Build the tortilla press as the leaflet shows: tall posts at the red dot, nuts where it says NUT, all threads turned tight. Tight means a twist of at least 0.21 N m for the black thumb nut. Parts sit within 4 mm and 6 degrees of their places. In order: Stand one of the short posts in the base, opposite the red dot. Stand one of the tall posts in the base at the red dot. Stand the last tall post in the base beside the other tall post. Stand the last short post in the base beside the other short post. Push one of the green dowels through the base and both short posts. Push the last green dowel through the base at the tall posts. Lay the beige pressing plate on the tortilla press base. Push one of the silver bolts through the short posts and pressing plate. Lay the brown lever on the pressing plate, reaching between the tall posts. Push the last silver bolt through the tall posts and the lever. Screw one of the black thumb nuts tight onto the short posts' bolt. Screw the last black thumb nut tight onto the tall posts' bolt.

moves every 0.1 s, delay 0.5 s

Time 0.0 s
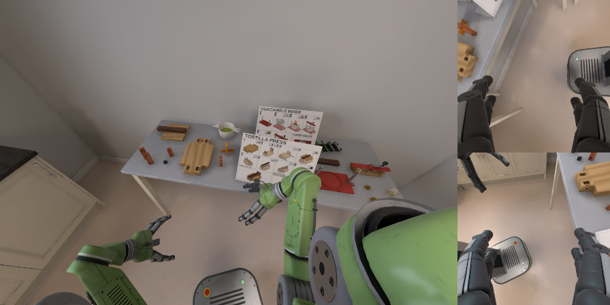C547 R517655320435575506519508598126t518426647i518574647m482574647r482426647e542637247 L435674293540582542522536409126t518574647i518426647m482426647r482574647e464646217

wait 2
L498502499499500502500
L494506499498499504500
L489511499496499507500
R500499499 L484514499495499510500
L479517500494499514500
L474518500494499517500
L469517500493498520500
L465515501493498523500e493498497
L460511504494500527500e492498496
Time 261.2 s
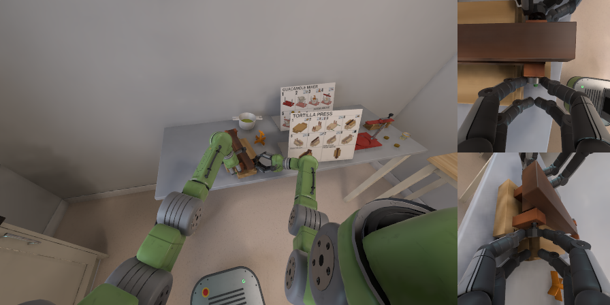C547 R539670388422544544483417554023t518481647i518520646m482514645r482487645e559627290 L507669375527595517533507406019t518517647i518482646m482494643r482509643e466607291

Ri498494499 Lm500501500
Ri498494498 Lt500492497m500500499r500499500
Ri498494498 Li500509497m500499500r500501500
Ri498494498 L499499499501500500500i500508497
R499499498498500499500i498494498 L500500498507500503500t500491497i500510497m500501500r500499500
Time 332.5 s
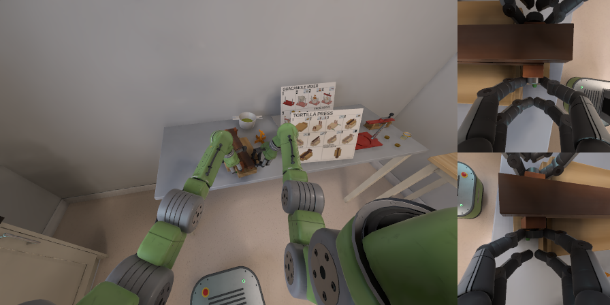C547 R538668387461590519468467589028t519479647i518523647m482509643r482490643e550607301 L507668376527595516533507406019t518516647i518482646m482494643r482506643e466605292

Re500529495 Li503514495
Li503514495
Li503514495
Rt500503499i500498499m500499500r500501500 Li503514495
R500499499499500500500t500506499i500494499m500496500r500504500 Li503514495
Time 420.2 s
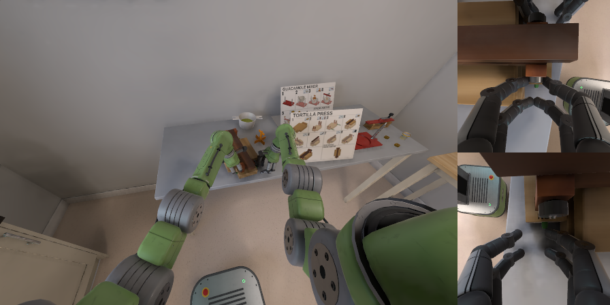C547 R547680384471595491468500595035t519475646i518525646m482526647r482476647e553604315 L508668376527595516533506406019t518520647i518485646m482494643r482507643e466605292

hold
hold
Lt500488495i500512495m500503498r500497498
Lt500487495i500512495m500504498r500496498
Lt500486495i500513495m500505498r500495498
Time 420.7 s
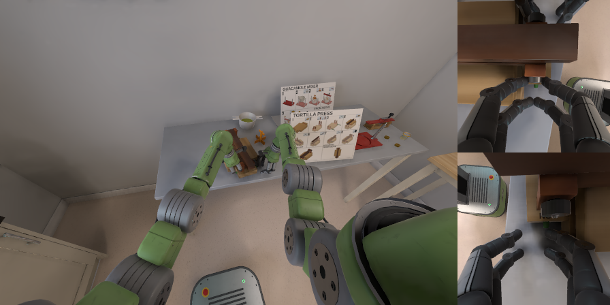C547 R547680384471595490468500595035t519475646i518525646m482525647r482475647e553603315 L508668376527595516533507406019t518519647i518484646m482494643r482507643e466605292

Lt500485494i500517493m500507496r500492496
Lt500483493i500518492m500509495r500491495
Rm500501500r500497501 Lr500491496
Lr500491496
Li500518492m500509496
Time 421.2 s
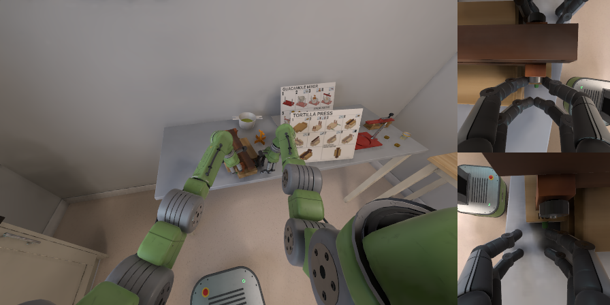C547 R547680384471595491468499595035t519475646i518525646m482525647r482474647e553604315 L508668376527595516533507406019t518519647i518484646m482494643r482507643e466605292

Rr500498501 Li500519492
Lt500483493r500490495
Lm500510495
hold
hold
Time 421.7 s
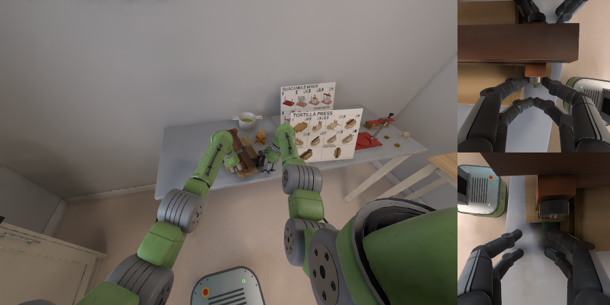C547 R547680384471595491468499595035t519475646i518525646m482525647r482474647e553604315 L507668376527595516533507406018t518519647i518485646m482494642r482506642e466605292

hold
Rr500498501
hold
Rm500499500
Rm500499500
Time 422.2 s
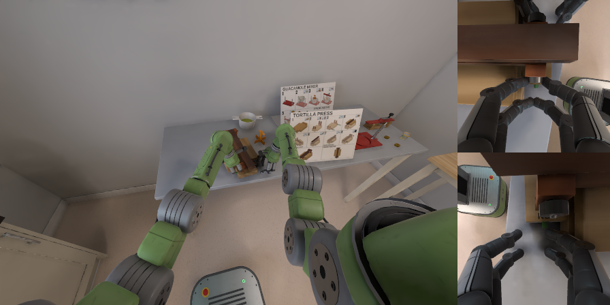C547 R547680384471595490468500595035t519475646i518525646m482526647r482475647e553603315 L507668376527595516533507406018t518519646i518485646m482494642r482506642e466605292

Li501518492m500509496r500491496
hold
Rr500499501
Lt500486495i501518493m500507497r500493497
Lt500488495
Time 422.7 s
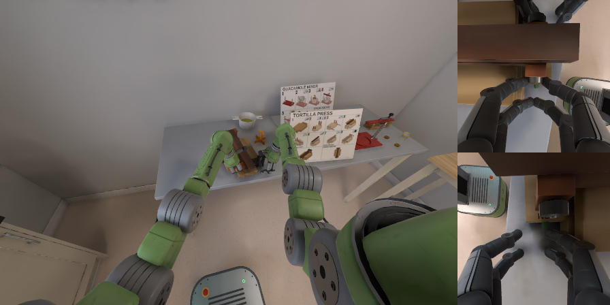C547 R547680384471595490468500595035t519475646i518525646m482526647r482475647e553604315 L507668376527595516533507406018t518519646i518485646m482494642r482506642e466605292

Lt500489496i501518492m500506497r500494497
Rr500500501 Lt500490497i501518493m500505498r500495498
Lt500491496i501517493m500504498r500496498
Lt500492497i501513495m500501499r500499499
Lt500492497i501512496r500499500
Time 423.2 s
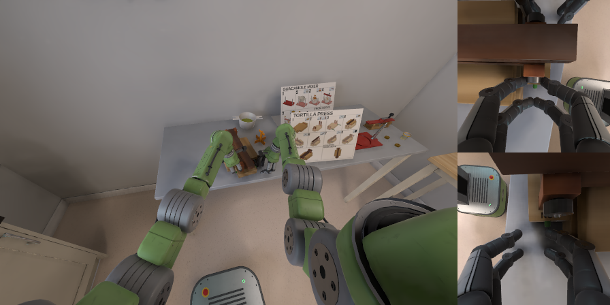C547 R547680383471595490468500595035t519475646i518525646m482525647r482474647e553603314 L507668376527595516533507406018t518516646i518482647m482494643r482506642e466605292

Lt500490496i501512495m500502499r500498499
Lt500486495i501516493m500507497r500493497
Lt500484494i501518492m500509496r500491496
Lt500483493i501518492m500510495r500490495
Li501517493m500509496r500491496
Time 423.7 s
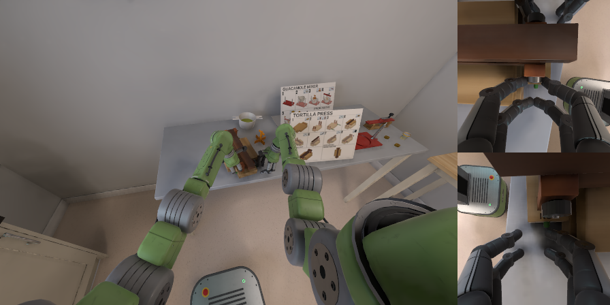C547 R547680383471595490468500595035t519475646i518525646m482525647r482475647e553603315 L508668376527595516533507406019t518518647i518484646m482494643r482506643e466605292

Lt500484494i501517493
Li501517492m500508496r500492496
Rr500499500
hold
Lt500490497i501515495m500503499r500497499
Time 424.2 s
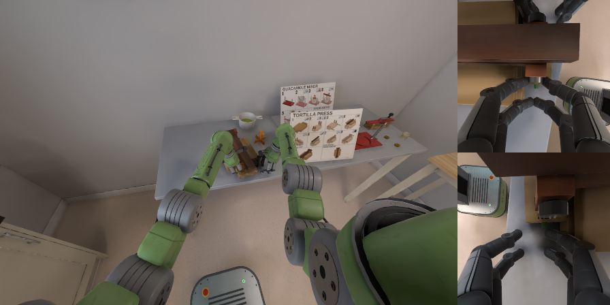C547 R547680384471595490468500595035t519475646i518525646m482525647r482475647e553603315 L508668376527595516533506406018t518519647i518485646m482494642r482506642e466605292

Li501515495
Lt500492497i501515495m500502499r500498499
Lt500494497i501514494m500501499r500499499
Lt500496498i501512495m500499500r500501500
Lt500498499i501509497m500497502r500503502
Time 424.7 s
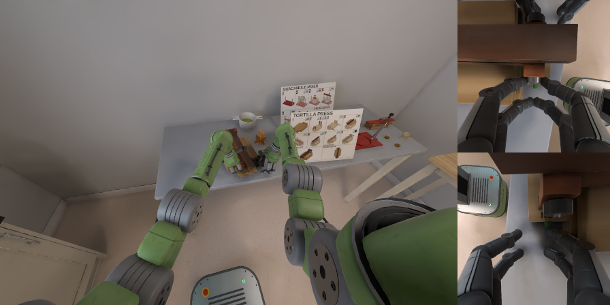C547 R547680383471595490468500595035t519475646i518525646m482524646r482474647e553603314 L507668376527595516533507406018t518517646i518483646m482494642r482506642e466605292

Rm500501500r500501501 Lt500495498i501511496m500499501r500501501
Lt500490497i501517494m500505498r500495498
Lt500487495i501519492m500509495r500491495
Li501518493m500508496r500492496
Lt500486495i501517494
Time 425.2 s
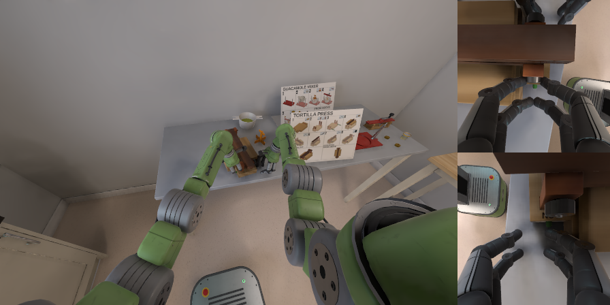C547 R547680383471595490468500595035t519475646i518525646m482524646r482474646e553603314 L507668376527595516534507406019t518517646i518482647m482493643r482507643e466605292

Li501515494m500506498r500494498
Rr500499501 Lt500486495i501514494m500505498r500495498
Rm500500501 Li501513495m500505499r500496499
Lt500488496i501512496m500503499r500497499
Li501511496
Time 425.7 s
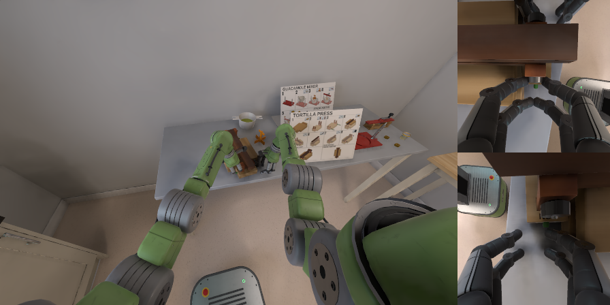C547 R547680383471595490468500595035t519475646i518525646m482525646r482475647e553603315 L508668376527595516533506406018t518519647i518485646m482494642r482506642e466605292

Lt500489496i501510496m500501499r500498499
Lt500490497i501509497m500499500r500499500
Rr500499500 Lt500491497i501508497r500501500
Rm500501500 Lt500492498i501508498m500499501r500502501
Lt500494498i501508497m500499501
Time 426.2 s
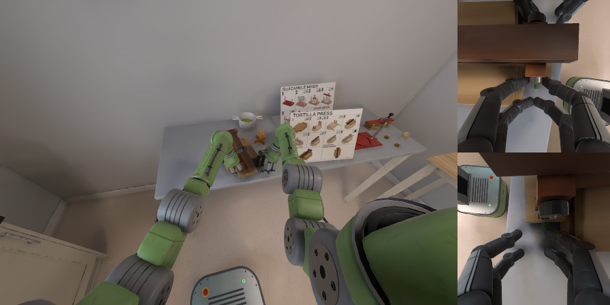C547 R547680384471595490468500595035t519475646i518525646m482525647r482475647e553603315 L508668376527595516533506406018t518519647i518485646m482494643r482507643e466605292

Lt500496498i501508497m500498501r500502501
Rm500502500 Lt500499499i501504498m500494502r500506502
Li501505499m500494502r500506502
Lt500498500i501508498m500497501r500503501
R499501498t500499500i500501500m500503501 Lt500497499m500502499r500498499
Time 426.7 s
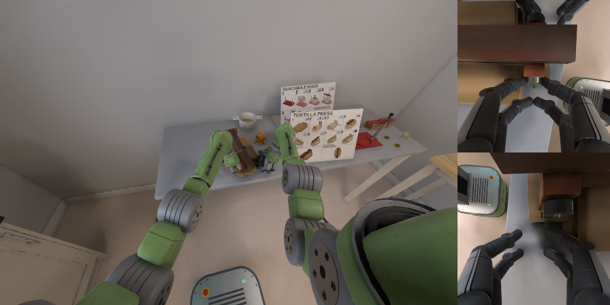C547 R547680383471595490468500595035t519475646i518525646m482524647r482474647e553603315 L507668376527595516533507406019t518517647i518482647m482492644r482508644e466605292

R503496499r500499501 Lt500499500i500503499m500502499r500498499
R508488501m500503501 Lt500501500i500499500r500499500
R509474502 Lt500502500i500498500m500499500r500501500
R508463500502500500500m500500499 L499497497t500503500i500498500m500497500r500503500
R510460495507498498500m500499499r500501499 L496490496t500503500i500497500m500496500r500503500
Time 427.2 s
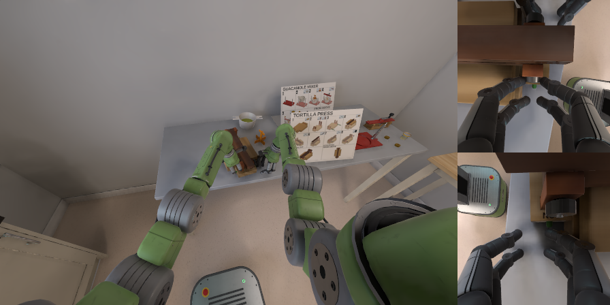C547 R547680383471595490468500595035t519475646i518525646m482525646r482475646e553603314 L507668376527595517534507406021t518517646i518480648m482487646r482513646e466605292

R514463488512496495500 L493481495t500506500i500495500m500492501r500508501
R520465482519493492500 L490472494i500496499m500490501r500510501
R525466477524492490500 L487466493i500499499
R527467476525492488500 L477463491m500494501r500506501
R525469477523492487500 L463464489
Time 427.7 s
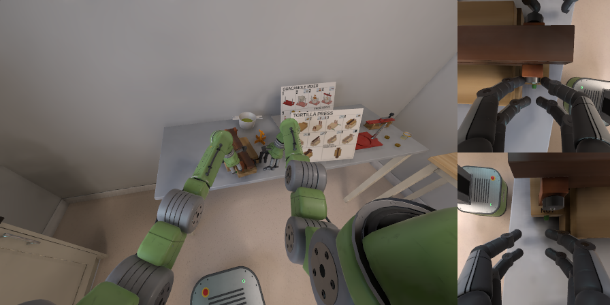C547 R550671384471595491468499595036t519474647i518526647m482527647r482473647e554599314 L507668376527595516533507406024t518518647i518478648m482488645r482512645e466605291

R520474482518493488500 L456468489
R514483487513495491500 L455473490
R507491494507498495500 L463480492
R503497497 L474487494
L486493497
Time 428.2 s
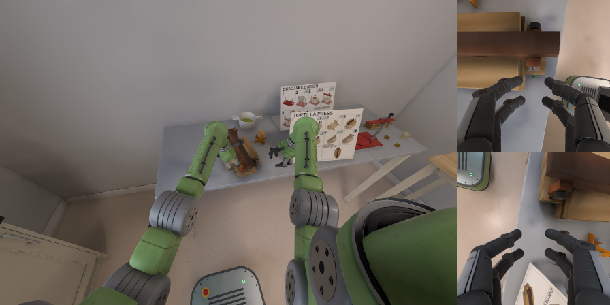C547 R562652377484596523456472585036t519474647i518526647m482526646r482475646e552603288 L501653373527595517533507406034t518524647i518475647m482477646r482523646e463601289

L495497498
hold
L499499498
hold
B503498503
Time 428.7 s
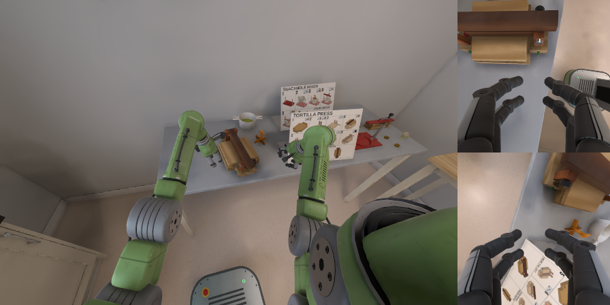C547 R569644372494591542445462575036t519474647i518526647m482526646r482475646e551611276 L482640369528595517533507406033t518524647i518475647m482476646r482524647e454597284

B510492510
B519485520
B529478529
B537472537
B545467543
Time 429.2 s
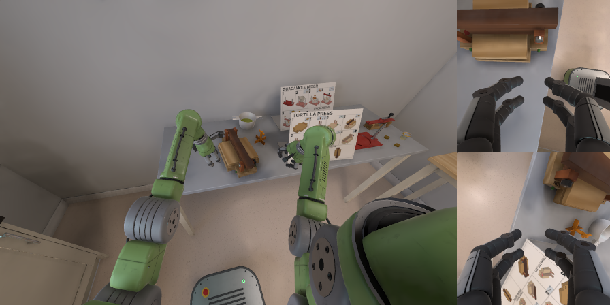C547 R569644372494591541445462575036t519474647i518526647m482526646r482475646e550611276 L481640369527595516533507406033t518524647i518475647m482476646r482524647e454597284

B549464548
B553462552
B554461554
B555461554
B553462552
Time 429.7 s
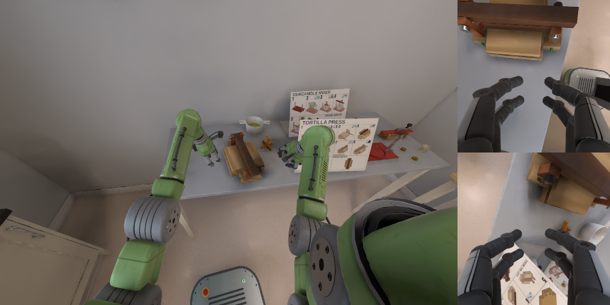C547 R569644373494591542445462575036t519474647i518526647m482526646r482475646e551612278 L481639370527595517533507406033t518524647i518475647m482476646r482524647e454597286

B549464548
B543468543
B537473536
B529479529
B519485520
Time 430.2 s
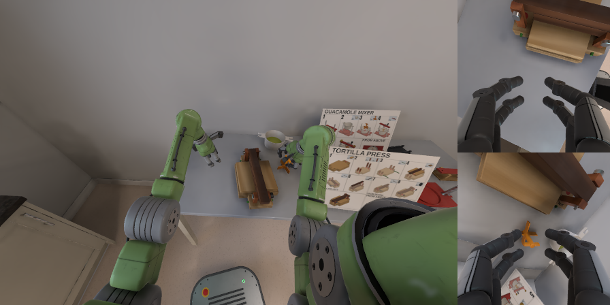C547 R569644372494591541445463575036t519474647i518526647m482526646r482475646e550611276 L480640369527595516533507406033t518524647i518475647m482476646r482524647e453597284

B509492511
hold
hold
hold
hold
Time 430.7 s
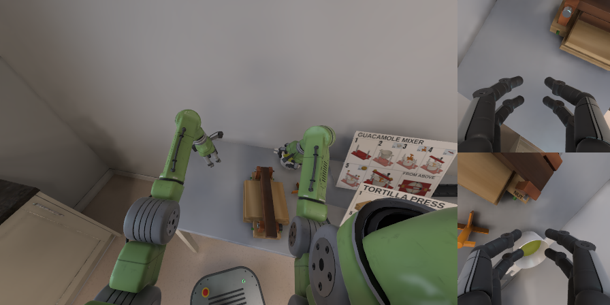C547 R569645371494591541445463575036t519474647i518526647m482526646r482475646e549611274 L480640368527595516533506406033t518524647i518475647m482476646r482524647e453597282

hold
hold
hold
hold
hold
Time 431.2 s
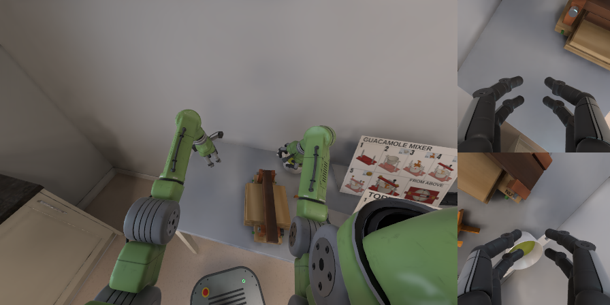C547 R569644372494591542445462575036t519474647i518526647m482526646r482475646e550611276 L481639369527595517533507406033t518524647i518475647m482476646r482524647e454597284

hold
R509500497498504499500t500499500i500501500m500501500r500498500
R520501496495509497500
R534502493493515495500
R545503489491520493500
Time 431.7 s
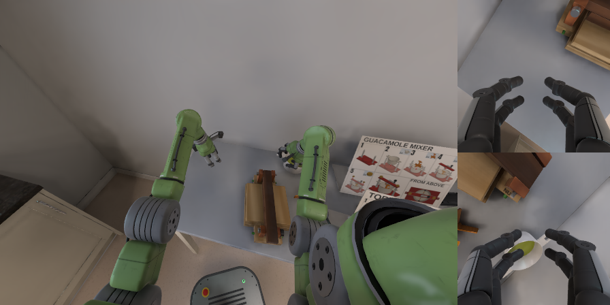C547 R569644372494591541445463575036t519474647i518526647m482526646r482475646e550611275 L481640369527595516533507406033t518524647i518475647m482476646r482524647e454597283

R554505485490524491500
R559507481489527489500
R560510477489528488500
R559510475489527487500
R558511472489527486500
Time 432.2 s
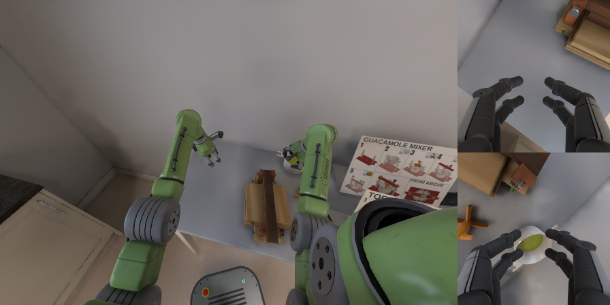C547 R580645370505594534457471585038t519473647i518527647m482527646r482473646e553609279 L481640369527595516533507406033t518524647i518475647m482476646r482524647e454597283

R557511469490526485500
R555512466490526483500
R554513464490525482500
R553514461490525480500
R550515461491523479500
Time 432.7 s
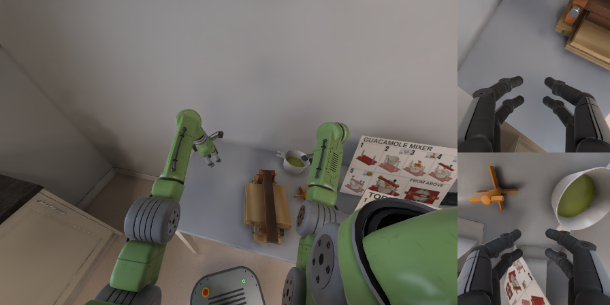C547 R609650360530595509494492600038t519473647i518527647m482527646r482473646e558608286 L481640369527595516533507406033t518524647i518475647m482476646r482524647e454597284

R544516464491520480500
R537515468492517482500
R526512476494512485500
R516509483497507489500
R507504491499503494500
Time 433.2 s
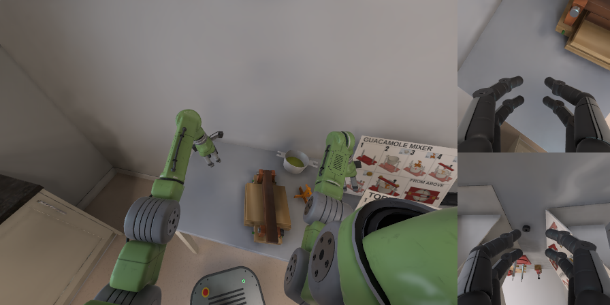C547 R639656341552581473540505591038t519473647i518527647m482527646r482473646e566610292 L481640369527595516533507406033t518524647i518475647m482476646r482524647e453597283

R502500496
Re500517501
R499499498500500500500
R499501499
R500508499
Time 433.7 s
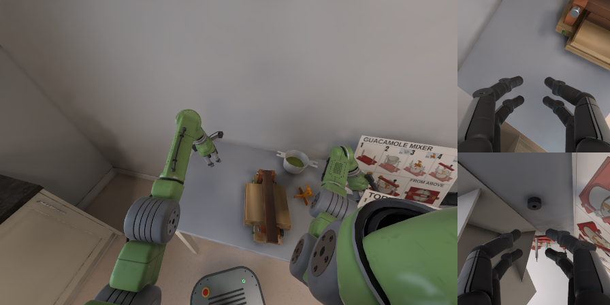C547 R656663326561560448564501577038t519473647i518527647m482527646r482473646e573614296 L480640369527595516533507406033t518524647i518475647m482476646r482524647e453597283

R500515500
R500524499
R500528500500500500500
R500525499
R500517499
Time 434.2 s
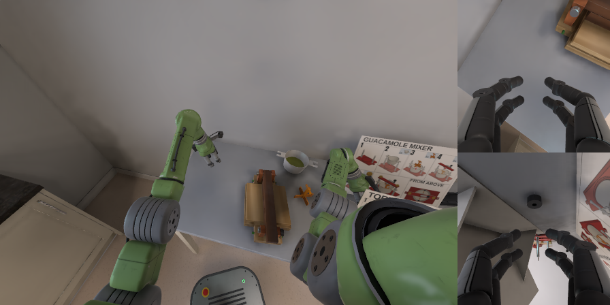C547 R657664326562559447565500576038t519473647i518527647m482527646r482473646e574614296 L480640369527595516533507406033t518524647i518475647m482476646r482524647e453597283

R500509498
hold
hold
R499500498
Rt500502500i500498500m500498500r500502500
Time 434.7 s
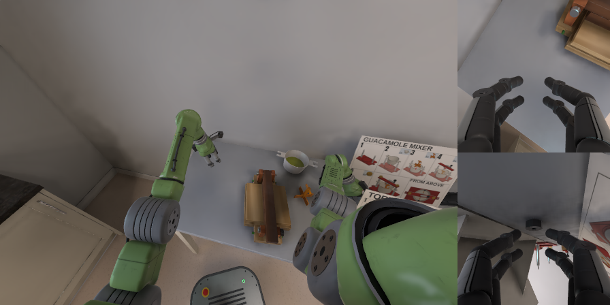C547 R658676326561558447565500576038t519473647i518527647m482527646r482473646e576616299 L480640369527595516533507406033t518524647i518475647m482476646r482524647e453597283

Rt500505500i500492500m500492500r500508500
Ri500490500m500491500r500510500
Rt500505500i500495500m500496500r500504500
Rt500505500i500495500m500496500r500504500
Rt500505500i500496500
